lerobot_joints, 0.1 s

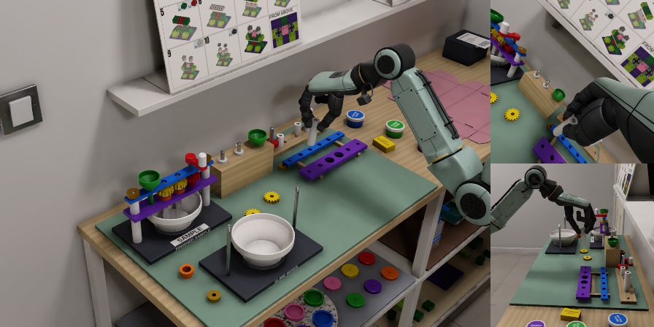R joints 20 10 122 11 -86 -14, 609 -127 192, 18 -5 -98, 98 -4 18, 9, tips 20 42 149, 31 70 150, 8 71 150, -13 52 67. Torso joints 724. Base. Camera 115 1134 1000, 39 -72 -57, -87 -49 3
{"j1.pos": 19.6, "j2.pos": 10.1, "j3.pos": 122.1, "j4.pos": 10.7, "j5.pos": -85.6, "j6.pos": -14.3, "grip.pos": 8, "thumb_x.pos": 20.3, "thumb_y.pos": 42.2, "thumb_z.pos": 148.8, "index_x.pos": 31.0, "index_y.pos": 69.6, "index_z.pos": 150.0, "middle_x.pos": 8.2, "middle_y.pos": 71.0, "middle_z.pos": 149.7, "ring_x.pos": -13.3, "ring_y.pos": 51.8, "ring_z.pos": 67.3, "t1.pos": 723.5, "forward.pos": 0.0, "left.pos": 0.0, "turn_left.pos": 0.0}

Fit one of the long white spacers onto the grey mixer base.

{"j1.pos": 15.1, "j2.pos": 7.1, "j3.pos": 127.9, "j4.pos": 10.9, "j5.pos": -86.1, "j6.pos": -14.2, "grip.pos": 0, "thumb_x.pos": 21.4, "thumb_y.pos": 54.2, "thumb_z.pos": 144.8, "index_x.pos": 29.7, "index_y.pos": 63.3, "index_z.pos": 148.0, "middle_x.pos": 7.9, "middle_y.pos": 66.0, "middle_z.pos": 147.6, "ring_x.pos": -13.3, "ring_y.pos": 51.2, "ring_z.pos": 67.5, "t1.pos": 723.6, "forward.pos": 0.0, "left.pos": 0.0, "turn_left.pos": 0.0}
